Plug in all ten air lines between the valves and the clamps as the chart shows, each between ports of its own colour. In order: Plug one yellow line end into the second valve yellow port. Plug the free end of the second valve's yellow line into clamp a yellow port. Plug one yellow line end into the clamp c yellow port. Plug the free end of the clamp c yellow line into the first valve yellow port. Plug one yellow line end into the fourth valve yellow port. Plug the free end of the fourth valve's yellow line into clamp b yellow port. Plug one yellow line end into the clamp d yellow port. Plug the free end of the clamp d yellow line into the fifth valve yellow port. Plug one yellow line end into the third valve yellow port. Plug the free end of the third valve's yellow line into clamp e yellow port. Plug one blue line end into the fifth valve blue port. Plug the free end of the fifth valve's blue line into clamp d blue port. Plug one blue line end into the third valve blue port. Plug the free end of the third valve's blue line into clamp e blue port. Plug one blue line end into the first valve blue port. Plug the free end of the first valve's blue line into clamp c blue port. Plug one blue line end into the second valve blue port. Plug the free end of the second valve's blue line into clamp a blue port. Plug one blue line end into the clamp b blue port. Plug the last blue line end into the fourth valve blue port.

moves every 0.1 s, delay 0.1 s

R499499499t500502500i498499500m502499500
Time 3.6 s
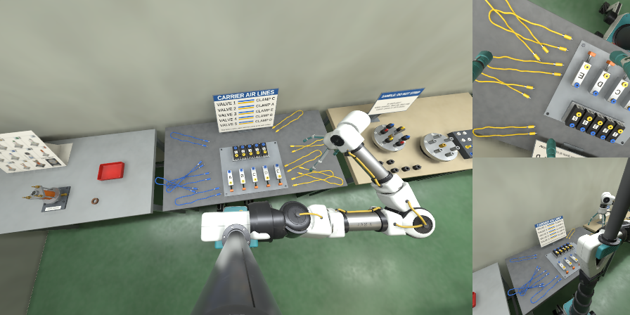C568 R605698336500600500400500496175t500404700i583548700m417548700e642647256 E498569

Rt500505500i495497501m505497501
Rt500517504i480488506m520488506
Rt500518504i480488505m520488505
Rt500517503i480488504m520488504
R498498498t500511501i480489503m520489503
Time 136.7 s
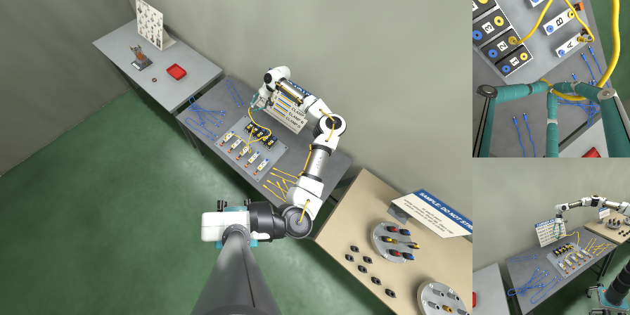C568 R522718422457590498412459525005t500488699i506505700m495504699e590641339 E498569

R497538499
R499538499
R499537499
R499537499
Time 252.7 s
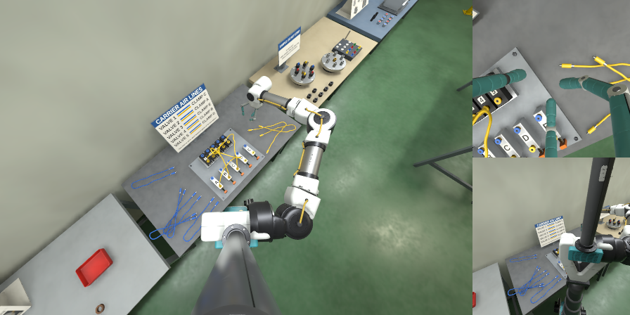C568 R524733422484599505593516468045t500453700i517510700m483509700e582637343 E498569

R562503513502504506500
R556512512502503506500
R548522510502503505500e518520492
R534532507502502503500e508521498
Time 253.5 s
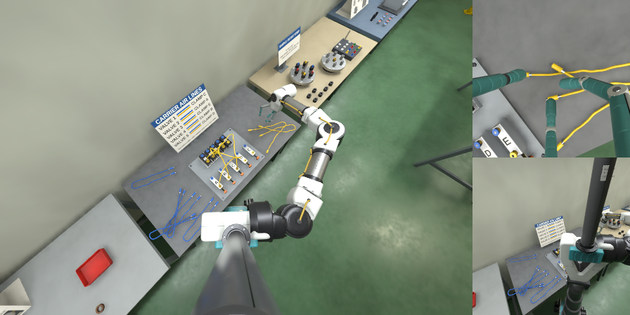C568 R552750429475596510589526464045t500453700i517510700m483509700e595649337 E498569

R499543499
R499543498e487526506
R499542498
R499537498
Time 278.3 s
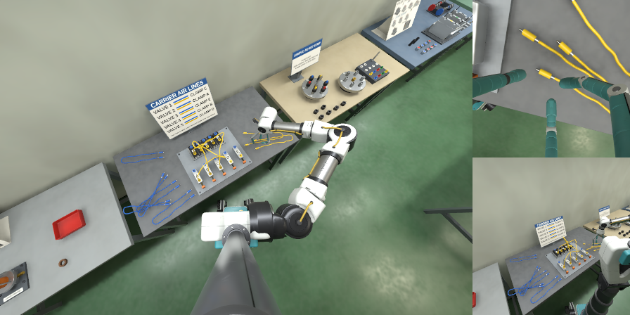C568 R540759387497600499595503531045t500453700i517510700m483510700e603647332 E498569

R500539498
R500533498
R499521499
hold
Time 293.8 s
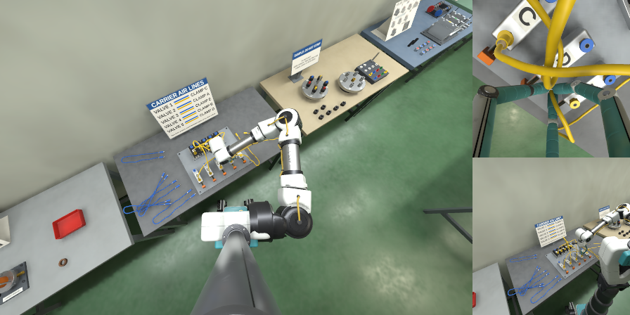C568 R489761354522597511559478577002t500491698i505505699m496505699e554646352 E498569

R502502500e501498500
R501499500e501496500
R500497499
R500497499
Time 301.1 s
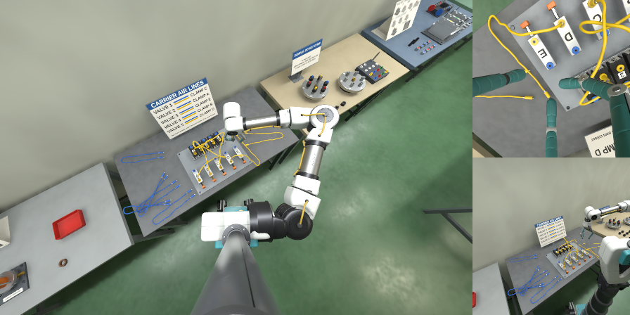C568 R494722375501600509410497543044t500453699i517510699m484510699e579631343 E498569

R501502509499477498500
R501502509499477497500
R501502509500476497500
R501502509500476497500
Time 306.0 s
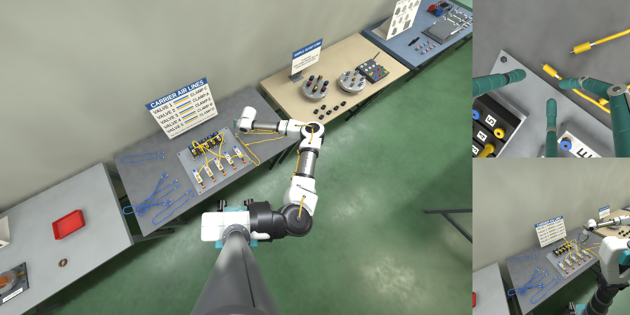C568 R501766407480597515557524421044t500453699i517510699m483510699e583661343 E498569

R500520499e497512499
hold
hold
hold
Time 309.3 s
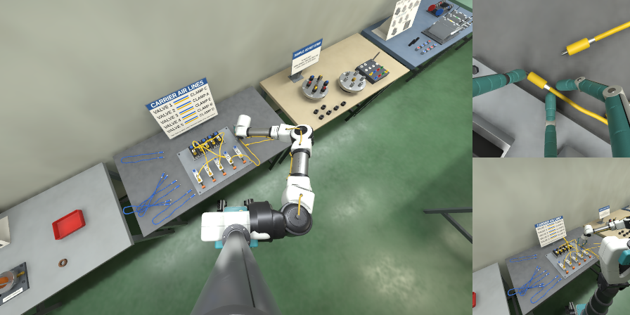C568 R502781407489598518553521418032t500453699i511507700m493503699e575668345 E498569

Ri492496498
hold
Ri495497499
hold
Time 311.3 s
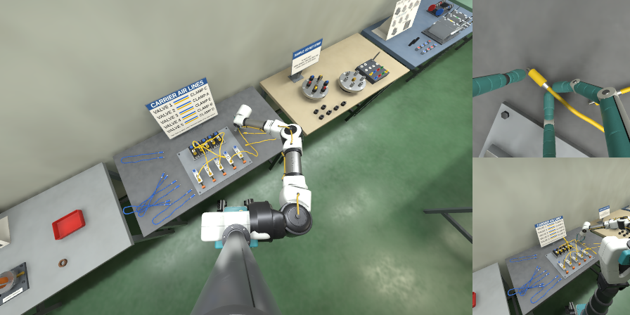C568 R501780428487597522547525416030t500453699i507504700m491501699e564671347 E498569

hold
hold
hold
hold
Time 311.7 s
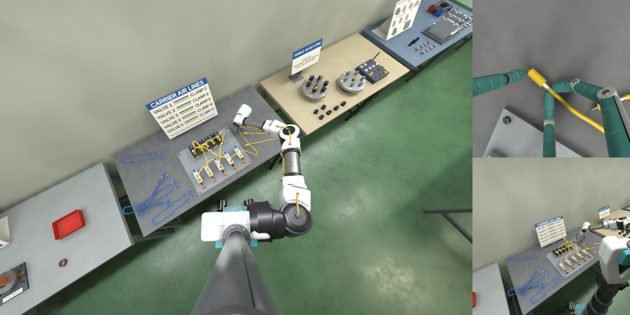C568 R501781429487597522547526416030t500453699i507504700m491501699e563672347 E498569

Ri505503499m495506500
Rm496506500
Ri506503499m495506500
Ri507504500m495504500
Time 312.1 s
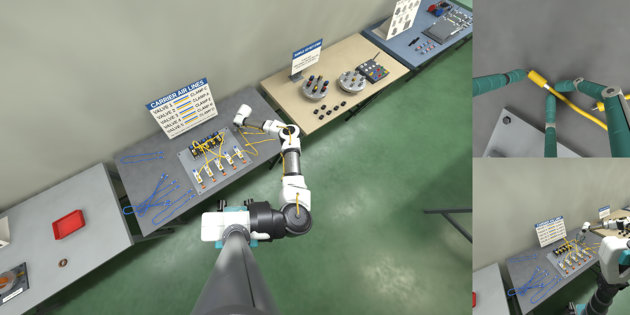C568 R501781429487597522547526416037t500453699i512507699m487507699e563672347 E498569

Ri505503501
Rm497502500
hold
Ri501501500
Ri502501500
Ri503501500
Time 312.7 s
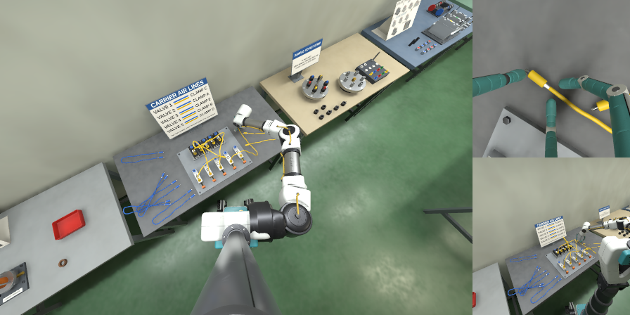C568 R501781429487597522547526416045t500453699i518510699m483510699e563672347 E498569

Ri502501500
hold
Ri499500501
R500497498i498500501
R499492498i497499501
R499486497500500499500
R499484494497500498500i500500499
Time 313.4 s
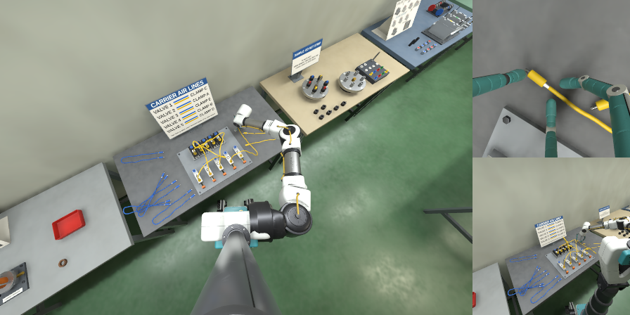C568 R502780429487597522547526416044t500453699i516510700m483510699e564671347 E498569

R499485489494500497500
R499489485491500495500
R498492483490500494500i501500500
R498493484490500494500
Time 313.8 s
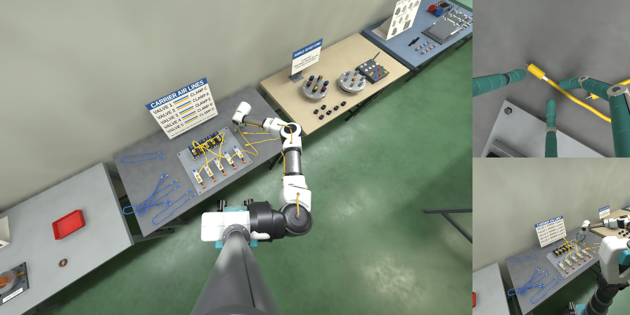C568 R502776426490598517548520414045t500453699i517510699m483510699e563669348 E498569

R499494486491500495500
R499496490494500496500
hold
hold
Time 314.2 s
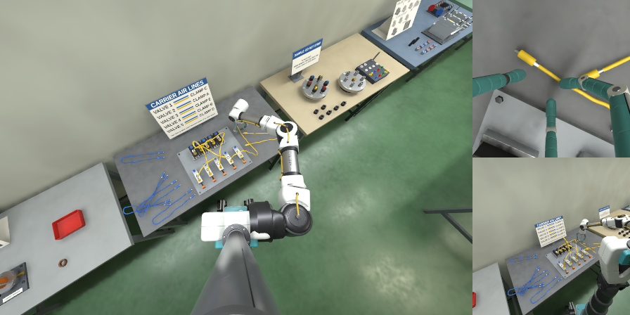C568 R502774420496600506548507413045t500453699i517510699m483510699e558668348 E498569

hold
hold
R499498509499502500500
R498498519499505499500
R497502524498506499500
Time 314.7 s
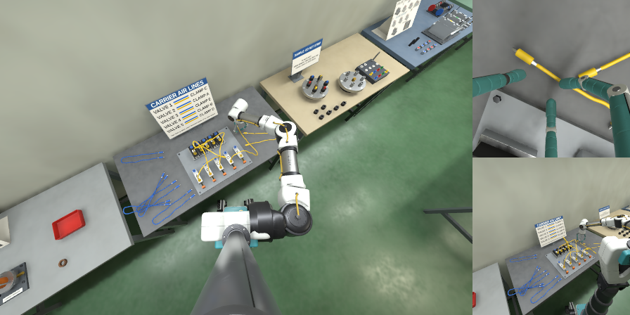C568 R502774422497600505547506412045t500453699i517510699m483510699e553669349 E498569

R496507521498505499500
R497507512499503499500
hold
hold
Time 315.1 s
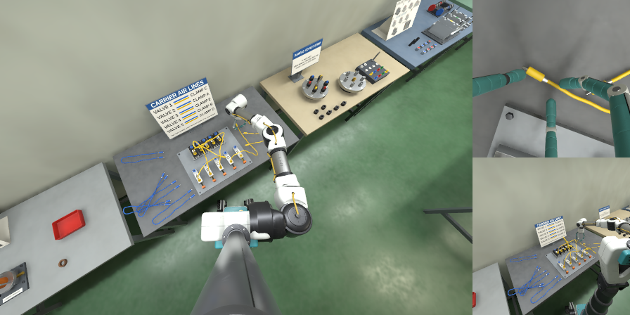C568 R501776428498600502543503410045t500453699i517510699m483510699e541674347 E498569

R501498499
hold
hold
hold
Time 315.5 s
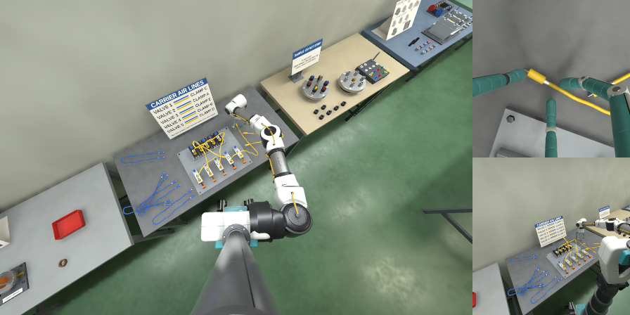C568 R502776429498600503542503410045t500453699i517510699m483510699e541674347 E498569

hold
R500498497
hold
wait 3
R499502498
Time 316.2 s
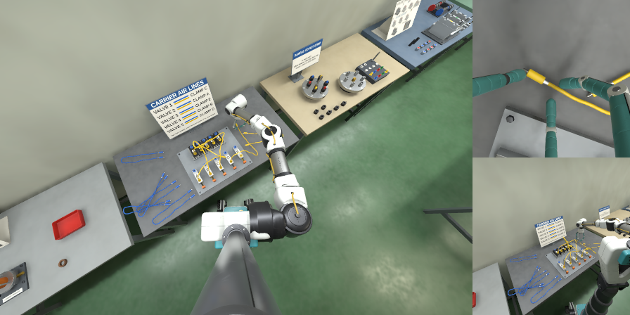C568 R502776429498600503542504409045t500453699i517510699m483510699e541673347 E498569

R500506498
R500509498
R499509498
R499507498
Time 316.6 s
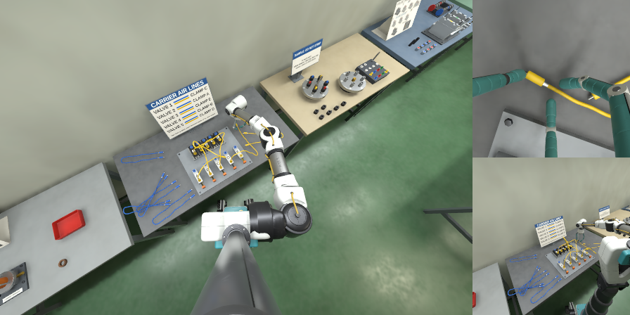C568 R502779429498600503542503409045t500453699i517510699m483510699e540675347 E498569

R498505498
R499502499
hold
Rt500501501
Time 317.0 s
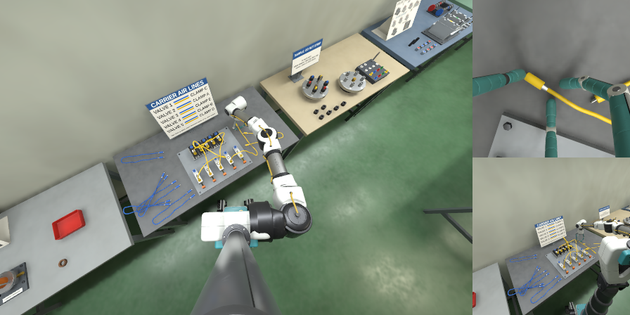C568 R502781430498600503542504409045t500453699i517510699m483510699e536677346 E498569

hold
Rt500502501
hold
Rt500503499
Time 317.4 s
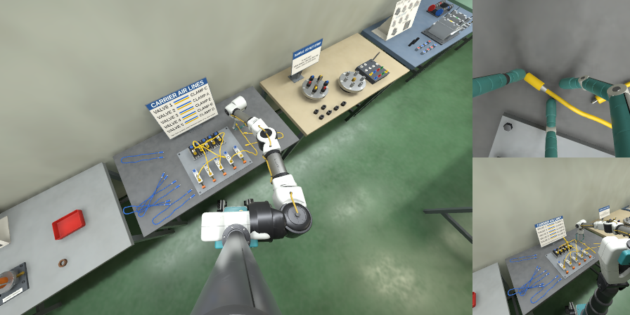C568 R502781430498600503542504410045t500453700i517510699m483510699e536677346 E498569

Rt500503499
R499499497t500503498
R499499498t500502499
Rt500501500
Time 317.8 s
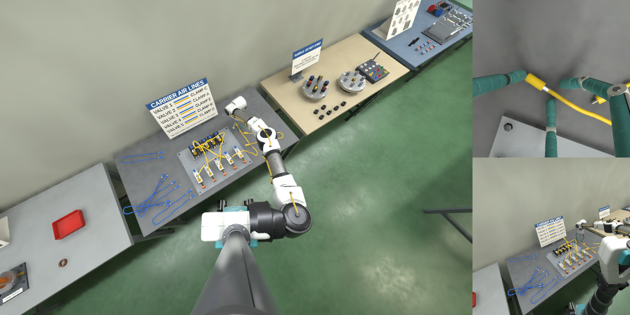C568 R501781430498600503542504410044t500455699i517510699m483510699e536677346 E498569

Rt500498501
R500499497t500497502
hold
Rt500498501
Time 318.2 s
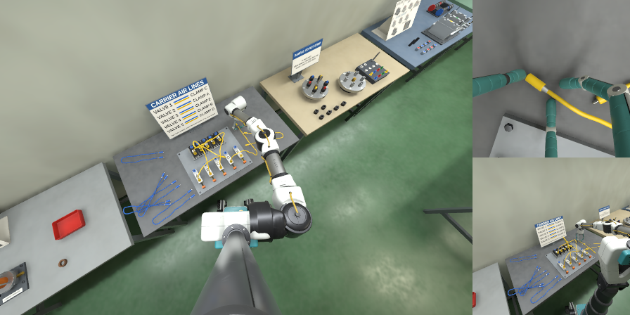C568 R501781430498600503542504410045t500453700i517510699m483510699e534678346 E498569

hold
Rt500501499i495497501m505497501
Rt500503499
Rt500504499i495497501m505497501
Rt500504499i493496500m507496500
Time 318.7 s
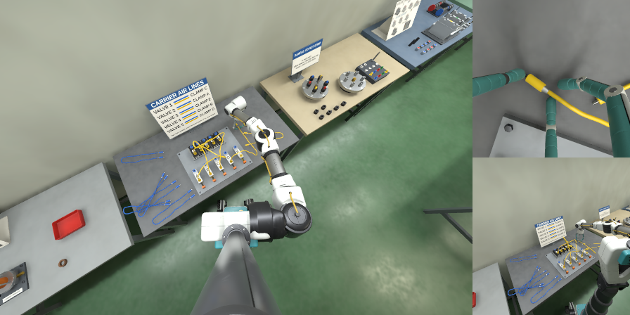C568 R501781430498600503542504410040t500452700i513508700m486508700e534678346 E498569

Rt500503499i493496499m507496499
Rt500499500i492495498m506497499
Rt500497501i491495497m507497498
Rt500495502i490495497m510496497
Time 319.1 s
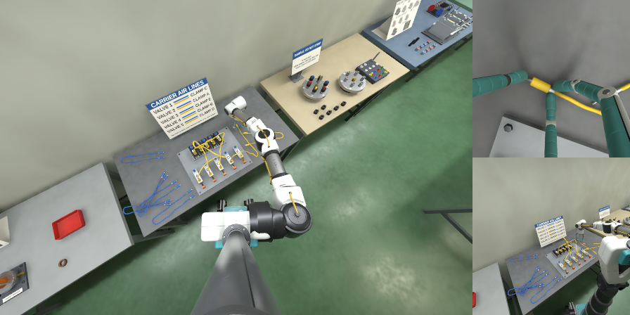C568 R501781430498600503542503410030t500455699i508504700m491504700e534678346 E498569

Ri489496496m512497496
Rt500501500i488498496m514499496
Ri487500495m515501495
Ri486502495m515502495
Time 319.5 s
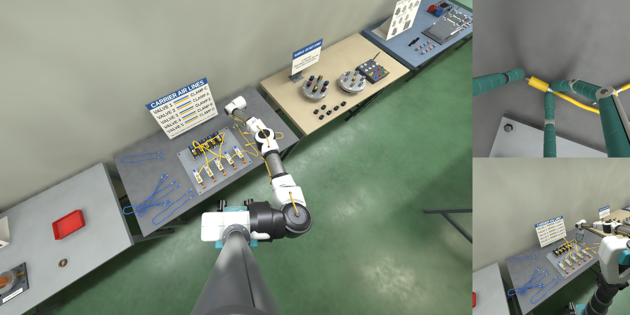C568 R501781430498600503542503410030t500452700i508502700m492502700e534678346 E498569

hold
hold
hold
hold
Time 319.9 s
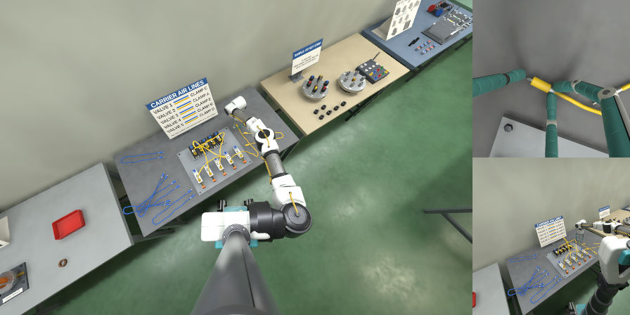C568 R501781430498600503542503410031t500453700i508505700m492505700e534678346 E498569

R500498496
hold
hold
hold
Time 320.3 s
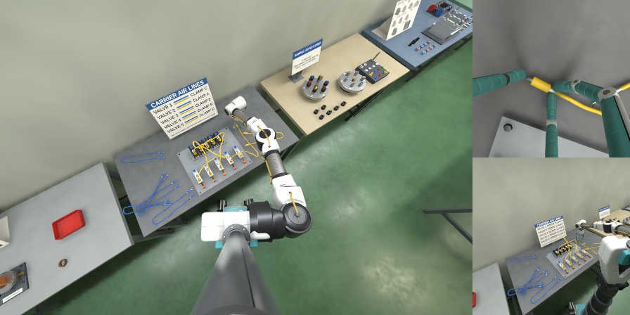C568 R501781430498600503542503410031t500453700i508505700m492505700e535678346 E498569

hold
Ri506503500m494503500
Ri505503499m495503499
hold
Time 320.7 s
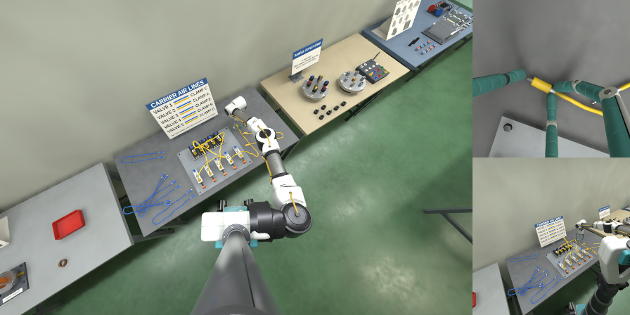C568 R502781430498600503542503410036t500453700i511507700m489507700e535678346 E498569

Ri507503500m494503500
Ri505502500
hold
hold
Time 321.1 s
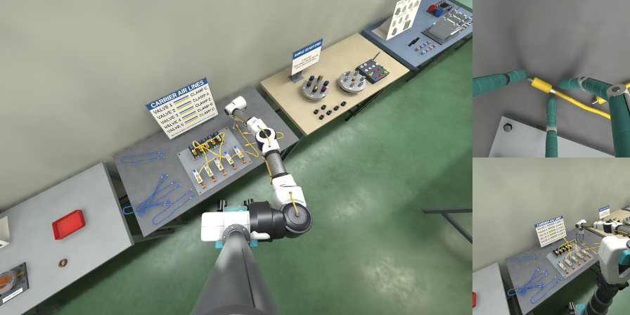C568 R502781430498600503542503410045t500453700i517510699m483510700e535678346 E498569

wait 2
R500493497
R500489496e506491504
R501485496
R500485495
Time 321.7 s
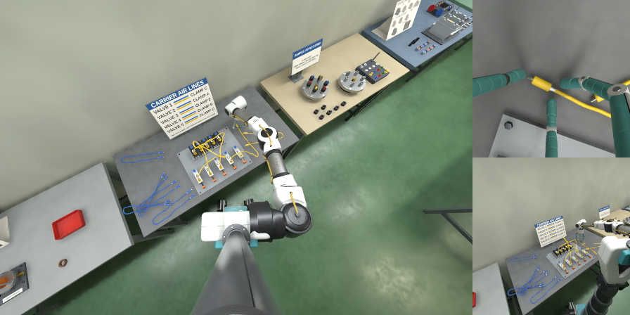C568 R502779429498600503542503410045t500453700i517510699m483510700e537676346 E498569

R500489496
R500493497
hold
hold
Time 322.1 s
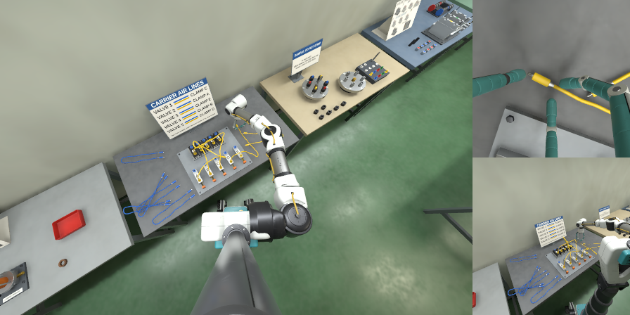C568 R502776429498600503542504410045t500453700i517510699m483510700e541673348 E498569

hold
R500502495500498500500
R501506493500497500500
R502509492500497500500
R502509493500497500500
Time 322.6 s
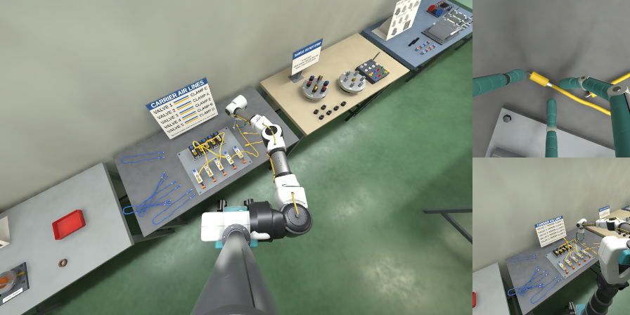C568 R502778428498600503545503411045t500453700i517510699m483510700e543673348 E498569

R501507495
R500505497
R499502499
hold
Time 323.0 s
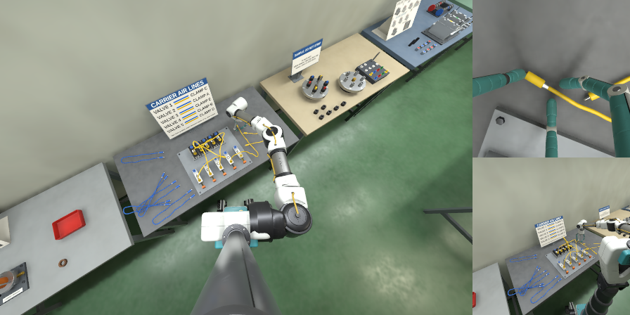C568 R503780427498600503546504411045t500452700i517510699m483510700e543675347 E498569

Rt500502499
hold
Rt500502499
Rt500502500i498499500m501499500
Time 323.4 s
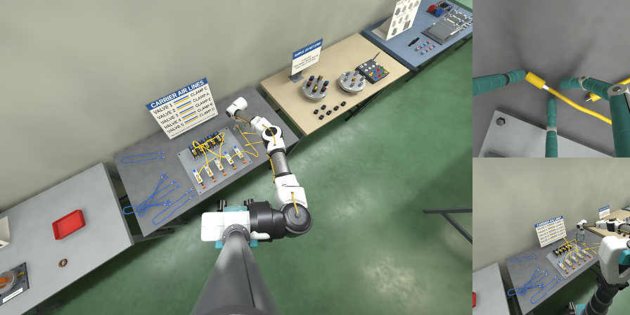C568 R502781427498600503546504411045t500453699i517510699m483510700e543675347 E498569

Rt500501501i495497502m505496501
Rt500500502
Rt500500502i494497500m506496500
Ri492496499m507496499
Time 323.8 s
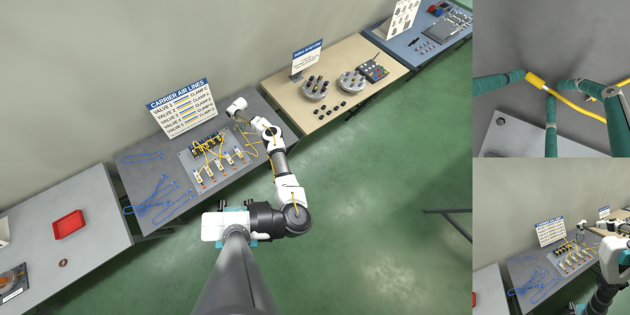C568 R502781427498600503546504411037t500452700i512507701m488506701e543675347 E498569

Rm506497499
Rt500502499
R500500497t500502498
Rt500500498
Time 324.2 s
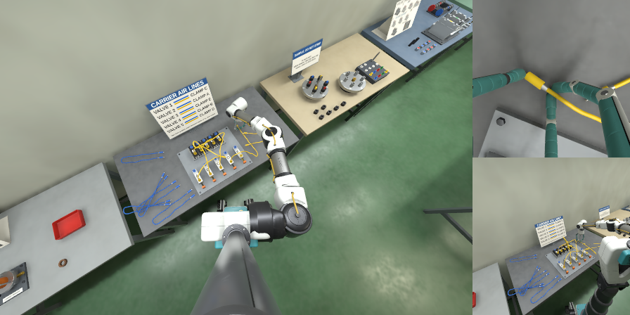C568 R502781427498600503546504411028t500453700i506504700m494503700e543675347 E498569

Rt500500498
Rt500501499
Rt500502501
Rt500502502i500499499
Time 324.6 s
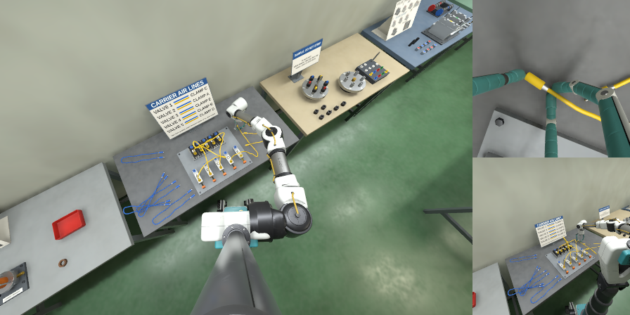C568 R503781427498600503546504411028t500453698i506504700m494503700e543675347 E498569

Rt500503503
hold
R500499498
R500499498502500500500t500503499
